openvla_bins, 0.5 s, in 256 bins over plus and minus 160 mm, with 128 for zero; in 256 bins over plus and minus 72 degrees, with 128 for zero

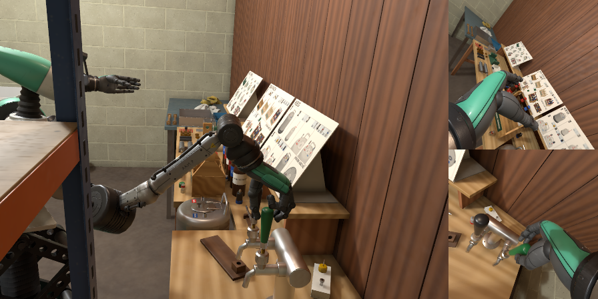R 96 144 793, -8 95 32, 99 3 15, 29, tips 15 25 124, 24 69 126, 7 69 125, -10 40 66, -22 39 59. L -371 -269 1444, 99 15 -3, -7 29 -96, 96, tips 15 12 123, 21 -106 124, 4 -106 125, -13 -107 122, -28 -104 102. Base. Camera 1494, 6 -95 -31

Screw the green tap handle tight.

128 128 128 128 124 126 17 128 135 127 128 123 127 128 124 127 128 128 127 128 128 127 128 128 128 128 128 128 255 128 128 128 128 128 128 128 128 128 128 128 128 128 128 128 128 128 128
